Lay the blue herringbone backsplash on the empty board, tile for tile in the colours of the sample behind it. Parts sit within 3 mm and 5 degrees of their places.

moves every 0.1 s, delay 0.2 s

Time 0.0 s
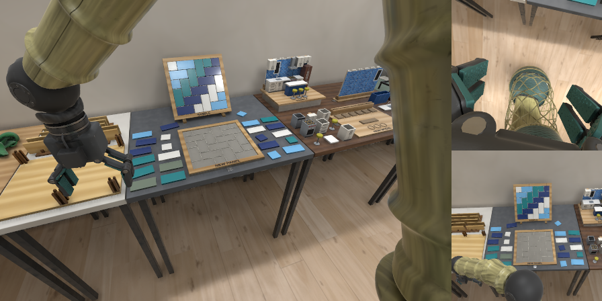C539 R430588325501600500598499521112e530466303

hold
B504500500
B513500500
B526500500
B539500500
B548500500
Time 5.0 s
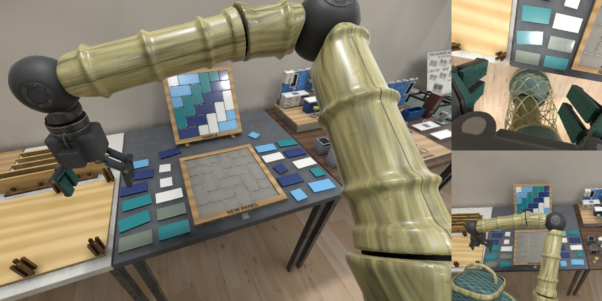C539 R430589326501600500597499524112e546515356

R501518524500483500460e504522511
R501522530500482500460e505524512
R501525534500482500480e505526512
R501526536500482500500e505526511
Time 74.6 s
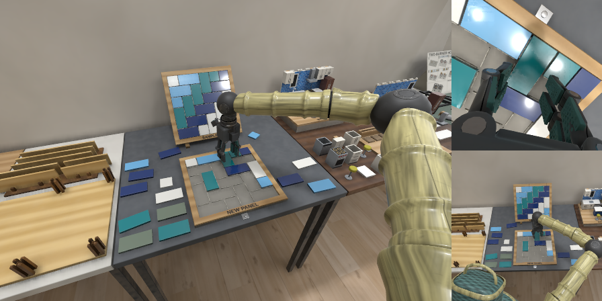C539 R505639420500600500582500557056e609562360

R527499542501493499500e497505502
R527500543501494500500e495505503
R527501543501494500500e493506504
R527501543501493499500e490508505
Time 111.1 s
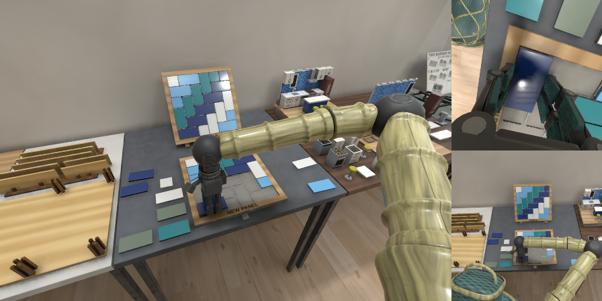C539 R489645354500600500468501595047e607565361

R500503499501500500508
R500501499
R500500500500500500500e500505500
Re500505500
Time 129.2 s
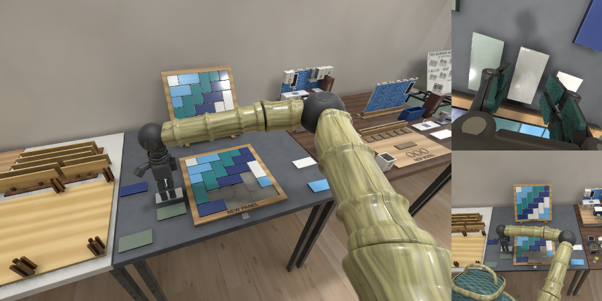C539 R447644369500600500468500595056e566568372

R500510500e500507500
R500505500e500506501
R500501500500500500485
hold
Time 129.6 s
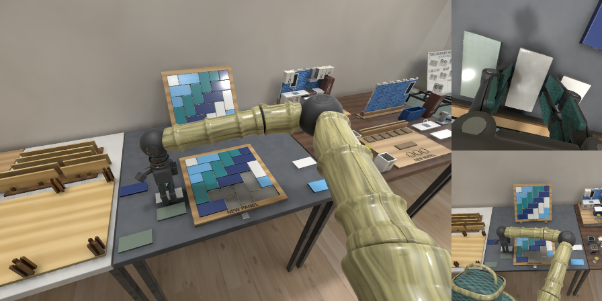C539 R447649369500600500468500595056e566570372

hold
hold
hold
hold
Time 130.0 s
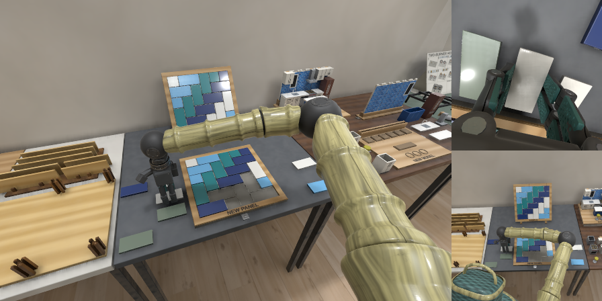C539 R447651369500600500468500595047e566572372

R500494500500502500490
R501488500500506500500
R504482500500512500500
R509480499500516500500e511491498
R516481500500518500500e518492497
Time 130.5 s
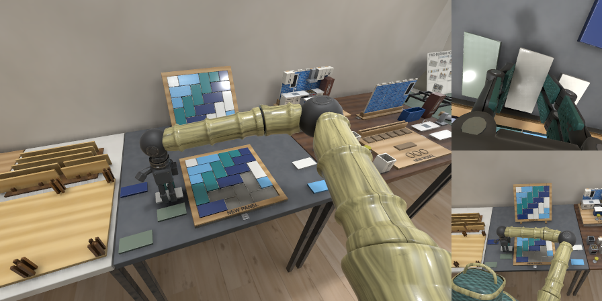C539 R447648369500600500474500597047e567569372

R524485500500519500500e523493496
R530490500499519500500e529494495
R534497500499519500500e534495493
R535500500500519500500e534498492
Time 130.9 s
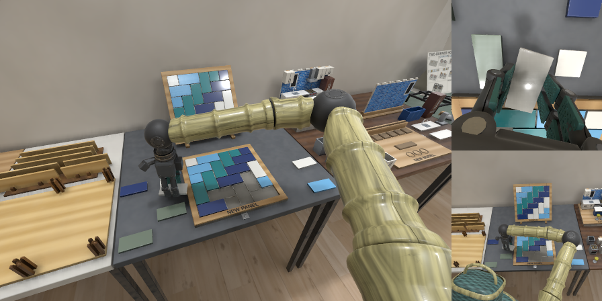C539 R456640369500600500501500600047e577565370

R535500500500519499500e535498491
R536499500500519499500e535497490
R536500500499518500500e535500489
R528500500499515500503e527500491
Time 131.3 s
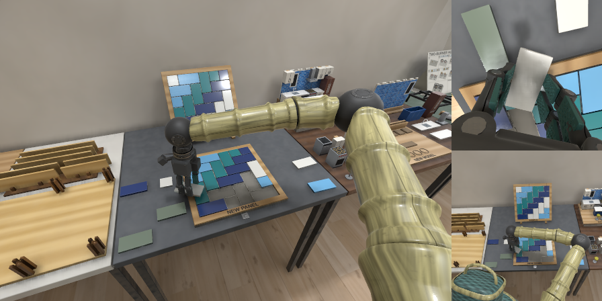C539 R471639370500600500530500595037e593563366

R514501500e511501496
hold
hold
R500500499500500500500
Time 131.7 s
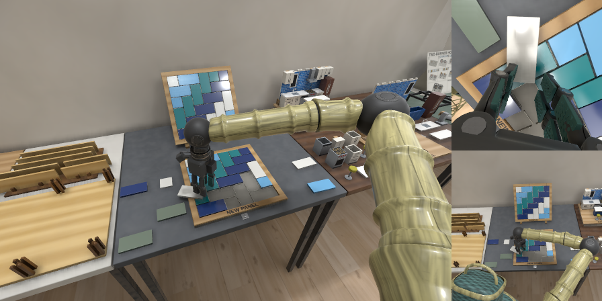C539 R481640370500600500546500589041e600565364

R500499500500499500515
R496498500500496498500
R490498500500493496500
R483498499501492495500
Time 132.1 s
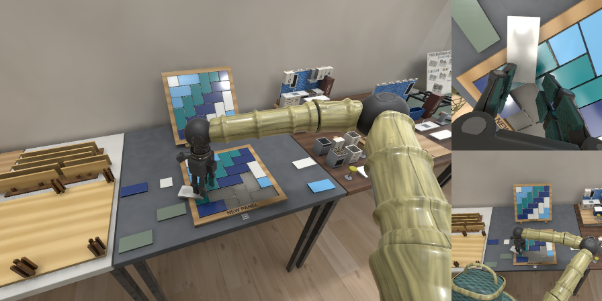C539 R480640370500600500545500590056e598564364

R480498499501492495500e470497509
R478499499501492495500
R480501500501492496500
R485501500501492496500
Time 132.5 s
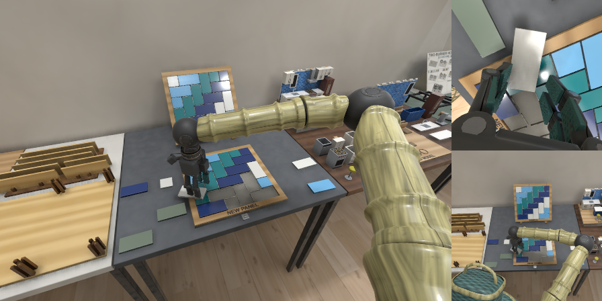C539 R473640370507600501534497594056e587562368

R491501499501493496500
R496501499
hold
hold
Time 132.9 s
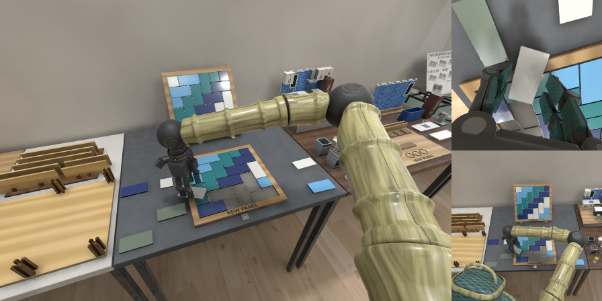C539 R468640369513599503523494597056e579561369

R501507500501499499500
R502514501e498508501
R502514501e500510501
R502510501e499508501
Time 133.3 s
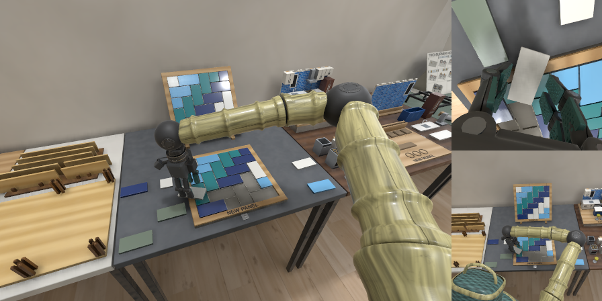C539 R468642370514599504522493597056e578562370

hold
hold
hold
R500500500500500500485
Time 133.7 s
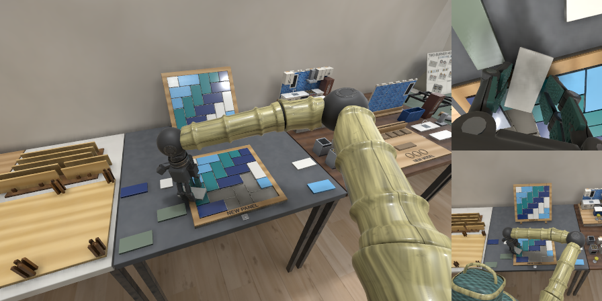C539 R469646370514599504522493597056e579564370

hold
hold
hold
hold
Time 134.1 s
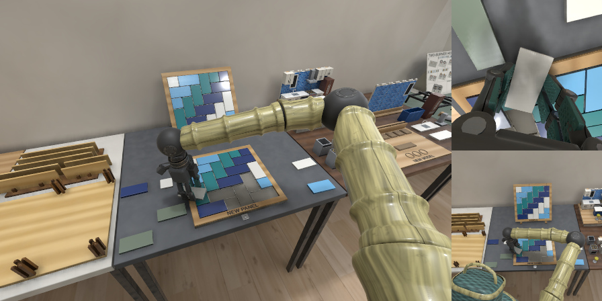C539 R469646370514599504522493597047e579564370

hold
R500497499500503500490
R501493499500507501500
R505490500500512502500
R511490500500516502500e517498496
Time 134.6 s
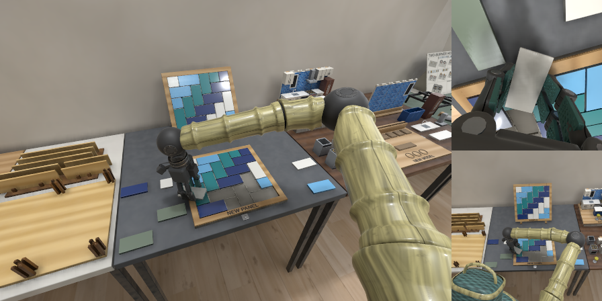C539 R469645370514599504527493596047e579563369

R521490500499518502500e527499493
R530492500499519503500e537499490
R537495500500519503500e544499487
R542499500500519503500e547502484
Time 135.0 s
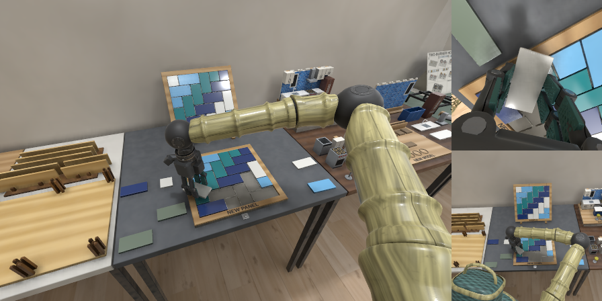C539 R477640370510599500551495586047e590561367

R544501500500519502500e547505482
R545500500500520502500e549504479
R545502499501520502500e547505477
R543503500501519502500e544505476
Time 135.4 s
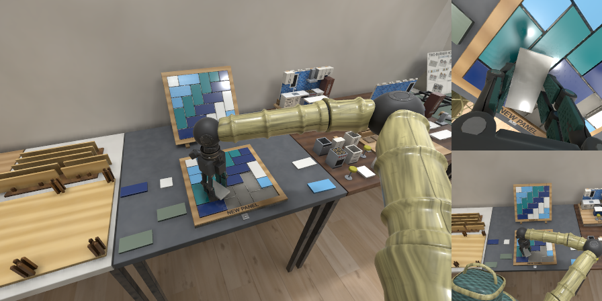C539 R496641370506600498574497567047e611563359

R537505500501519502500e539505477
R531506500501519502500e532504479
R523505500501515502500e524504483
R514503500501511501500e516504489
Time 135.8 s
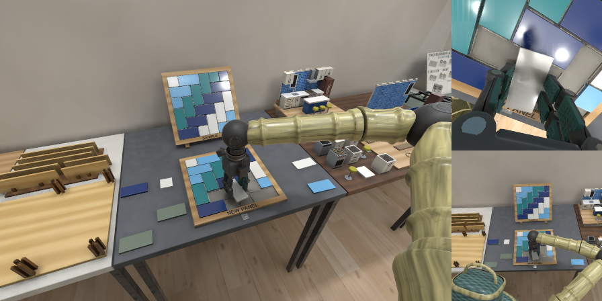C539 R513643370502600499590499543047e629566349

R506501500501507500500
hold
hold
R500504499499500500500
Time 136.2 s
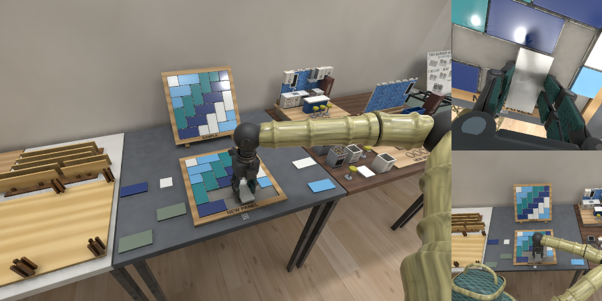C539 R517644371500600500595500532047e633566346

R500508499
R500510500
R500508500500500500510
R500504499500500500508
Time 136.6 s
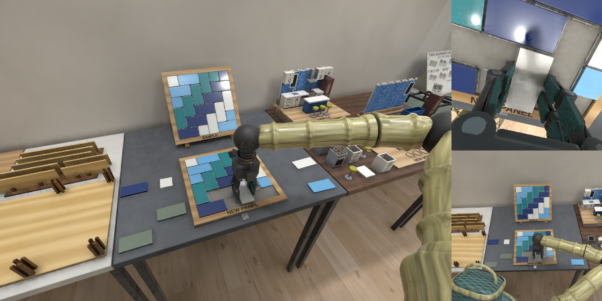C539 R517647370501600499595500532047e633567346

hold
hold
R499500500
hold
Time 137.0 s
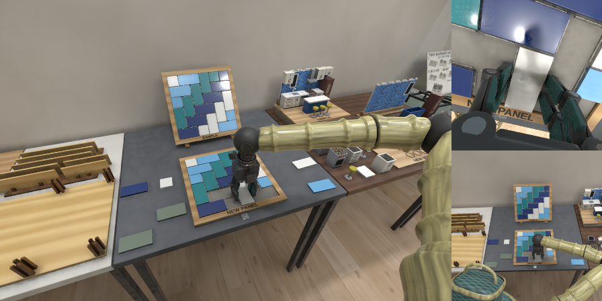C539 R517648370500600499595500532056e633568346

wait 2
R500495500500497500500
R500490500500493500500
R504487502500489500500
R509486506500484500500e509497493
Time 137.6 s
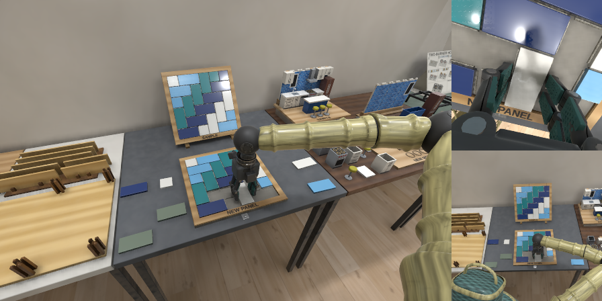C539 R517646370500600499593500537056e633567346

R517487511500481500500e514498489
R524489515500481500500e517500486
R530493519500481500500e520501483
R534498522501481499500e521504482
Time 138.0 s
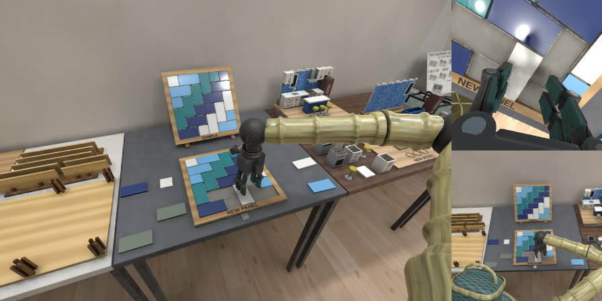C539 R524641375500600499580500560056e639566341

R536500523501481499500
R537501523500481500500
R537500523500480500500
R536499523500480500500e515503484
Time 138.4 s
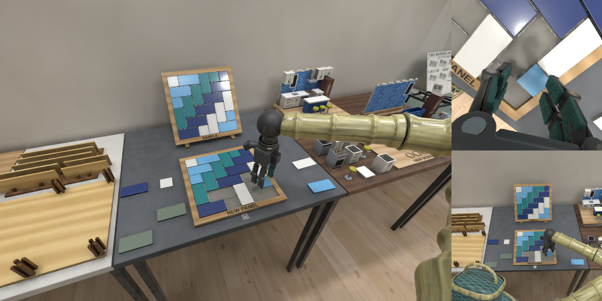C539 R540640385500600499560500580056e647567333

R536499523501481499500e514506485
R536500523501481499500
R536500523501481500500
R537500524500480500500
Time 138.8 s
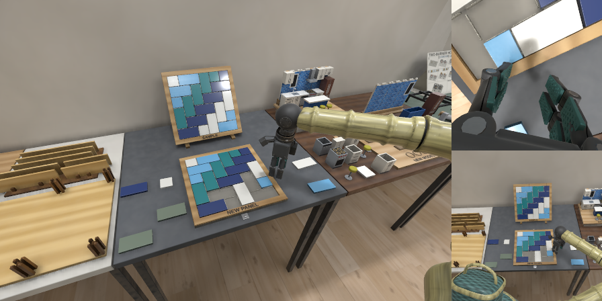C539 R555640395500600500534500594056e653569327

R537500523500480499500
R536501523501481499500e507506492
R536503523501481500500
R535506521500481500500
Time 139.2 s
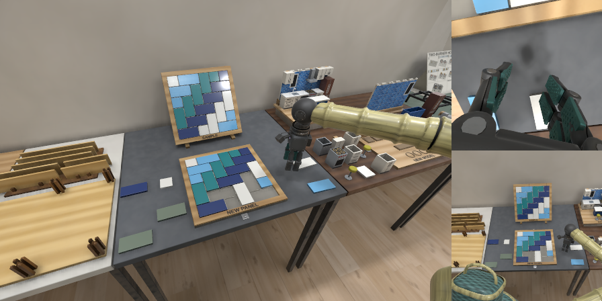C539 R571641406500600500505500600056e657570322

R530508519501480499500
R524508516501481499500
R517506511501484499500
R512504507500488500500
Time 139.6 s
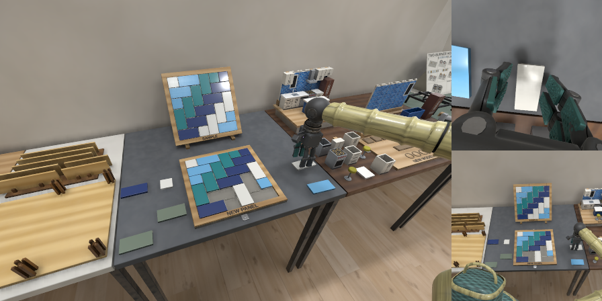C539 R585645414500600500476500597056e659572320

R505502503500493500500
hold
hold
hold
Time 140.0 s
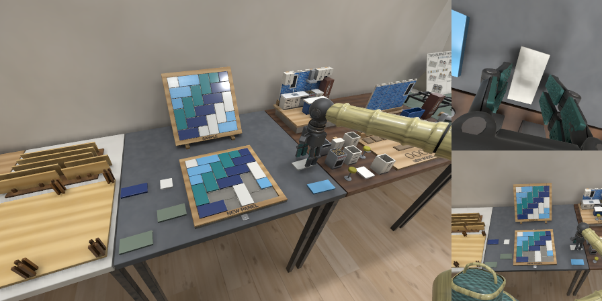C539 R588646417500600500465500593056e659572320

hold
hold
R500507500
R500514499
R499514499
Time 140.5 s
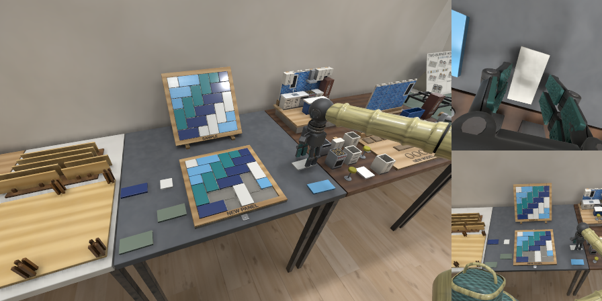C539 R588646417500600500465500594056e659572320

R499509500
hold
hold
R499499500500500500485
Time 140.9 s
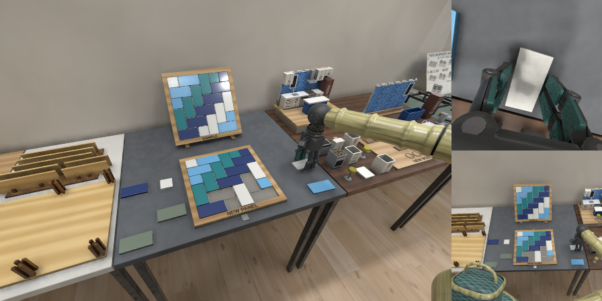C539 R588652417500600500465500594056e659573321

hold
hold
hold
hold
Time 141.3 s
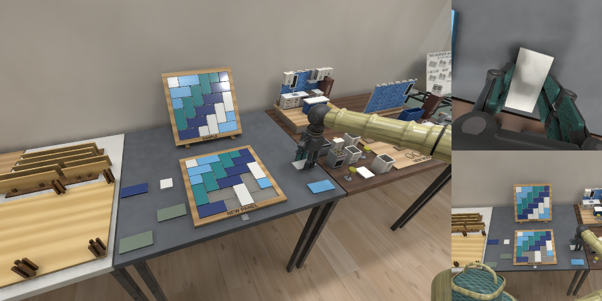C539 R588652417500600500465500594048e659573321

hold
R500499499500500500490
hold
R499499499
R499499499
hold
